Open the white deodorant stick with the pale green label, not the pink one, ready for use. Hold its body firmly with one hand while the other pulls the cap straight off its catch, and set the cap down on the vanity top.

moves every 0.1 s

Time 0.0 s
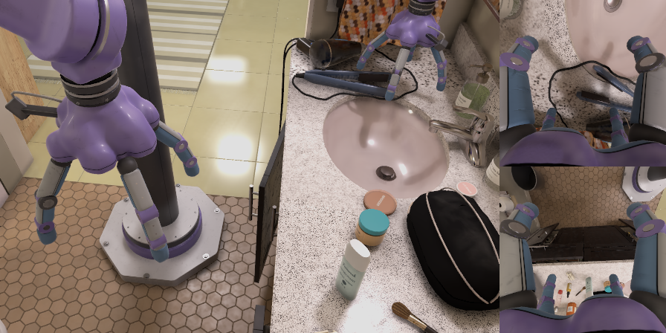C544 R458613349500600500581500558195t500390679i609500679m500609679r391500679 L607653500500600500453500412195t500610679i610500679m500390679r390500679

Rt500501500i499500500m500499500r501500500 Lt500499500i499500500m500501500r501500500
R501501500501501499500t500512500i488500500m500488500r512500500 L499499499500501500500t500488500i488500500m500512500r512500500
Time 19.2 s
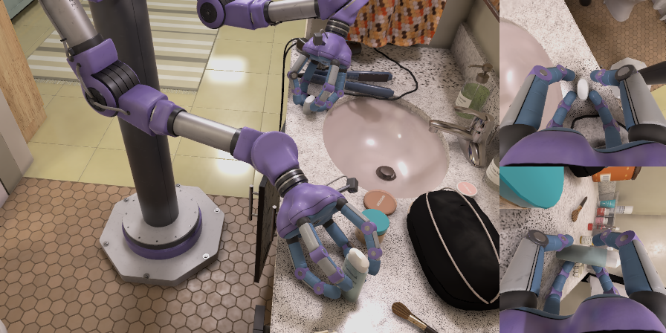C544 R547655344548529417448434446056t500462679i538500679m500538679r461500679 L543661476468580449409458492046t500533678i534500678m501468676r469501676

Lm497487505r488496505
Lr487496505
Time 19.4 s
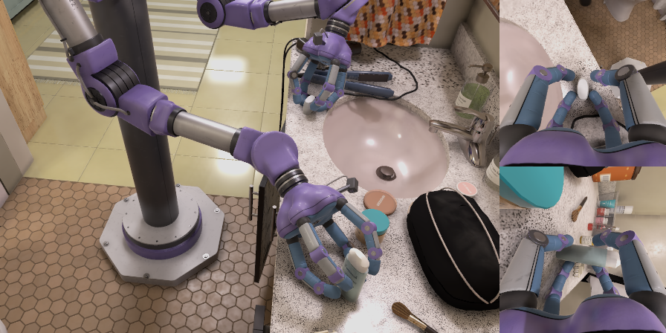C544 R547655344548529417448434446056t500462679i538500679m500538679r461500679 L543660476468580449409458492046t500533678i534500678m500467677r468501677

L500505502m497487505r487495505
R499499502 L501503503m497487505
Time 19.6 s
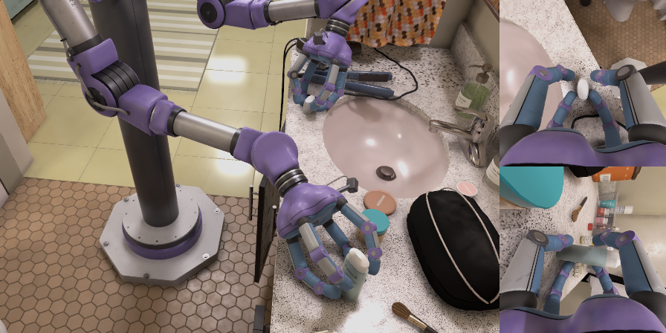C544 R547655344548529417448434446056t500462679i538500679m500538679r461500679 L543660476468580449409458492047t500533678i534500678m500466678r467501678

R496497506 L501499505m497487505r487495505
R492495512 L503492507
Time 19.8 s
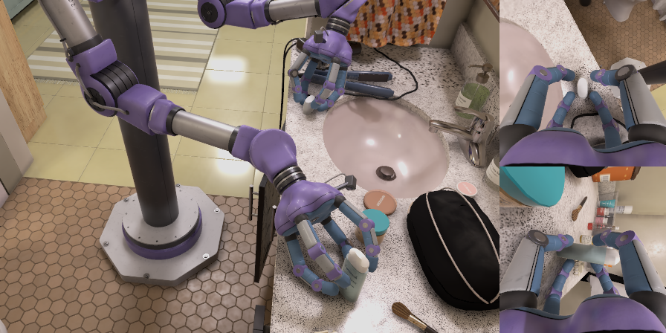C544 R545654345548529417448434446056t500462679i538500679m500538679r461500679 L544659477468580449409458492052t500533678i534500678m500462680r463499680

R489491518 L505484509m497490503
R485488524 L507475511m498495501
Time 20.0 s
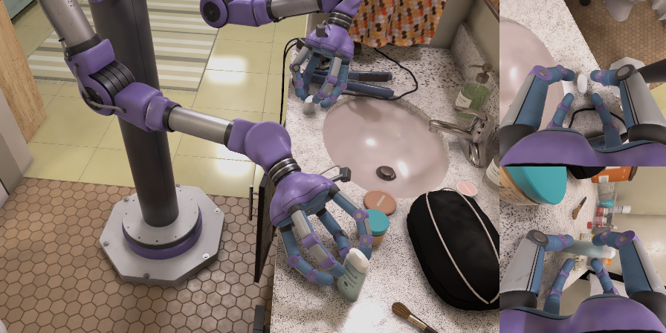C544 R543652350548529417448434446056t500462679i538500679m500538679r461500679 L545655479468580449410458492059t500533678i534500678m498455682r456496682

R482484528 L508467513m501508498r506502498
R481484530 L509466514m502511497r510503497
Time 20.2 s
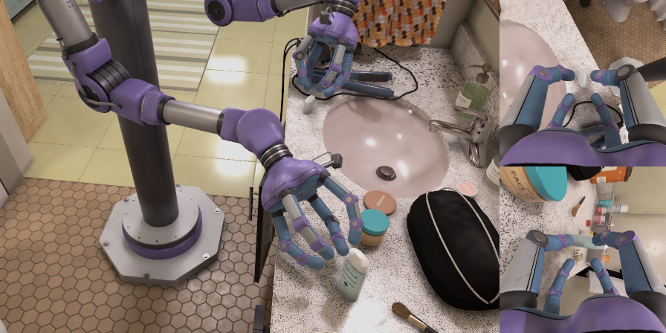C544 R539649356548529417448434446056t500462679i538500679m500538679r461500679 L547648482468580449409458492055t500533678i534500678m498459681r459497681

R482484528 L508468512500500501500m502510497r509503497
R487488520 L506477509r505502498
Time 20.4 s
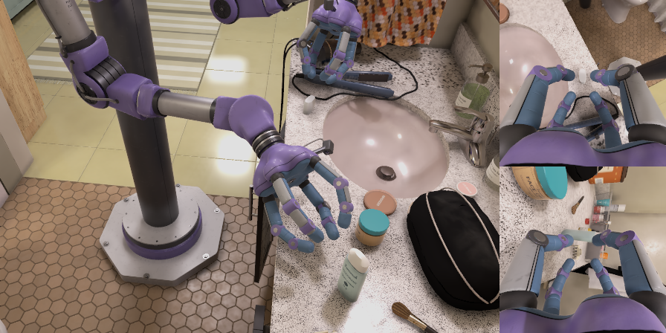C544 R535646362548529417448434446056t500462679i538500679m500538679r461500679 L548641485468580449410458492049t500533678i534500678m499465679r465499680

R492492512 L504486505m501502499
R496497505500501500500 L502494502
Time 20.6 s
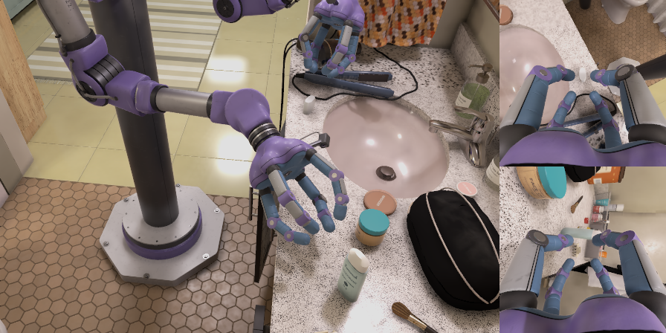C544 R534644364548529417448434446056t500462679i538500679m500538679r461500679 L549639486467580449410458492048t500533678i534500678m500466679r466500679

hold
hold
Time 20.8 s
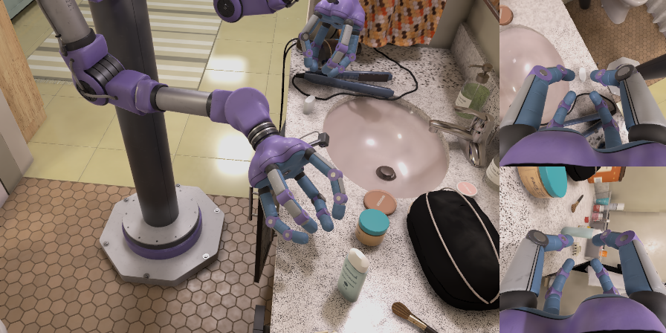C544 R534644364548529417447434446056t500462679i538500679m500538679r461500679 L549639486467580449410458492048t500533678i534500678m500466679r466500679

R501500500
hold
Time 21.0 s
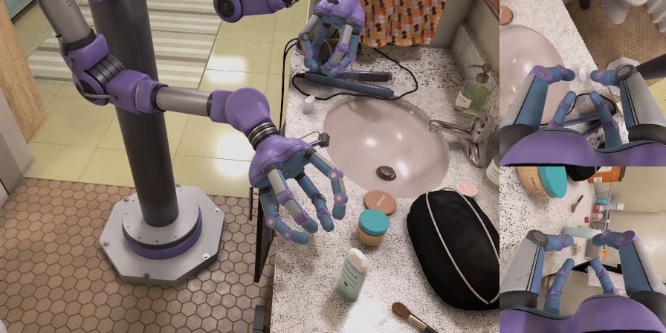C544 R534644364548529417447434446056t500462679i538500679m500538679r461500679 L549639486467580449410458492048t500533678i534500678m500466679r466500679

hold
hold
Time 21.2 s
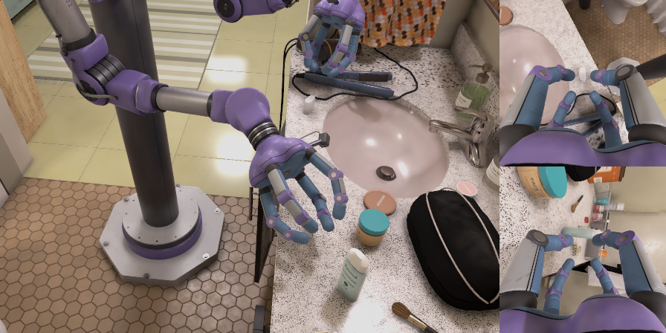C544 R534644364548529417447434446056t500462679i538500679m500538679r461500679 L549639486467580449410458492048t500533678i534500678m500466679r466500679

hold
hold
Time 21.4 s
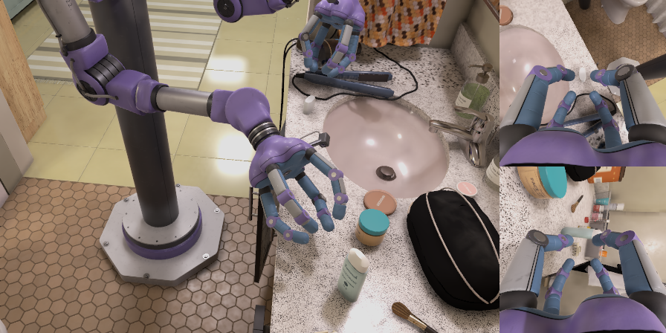C544 R534644364548529417447434446056t500462679i538500679m500538679r461500679 L549639486467580449410458492048t500533678i534500678m500466679r466500679

done
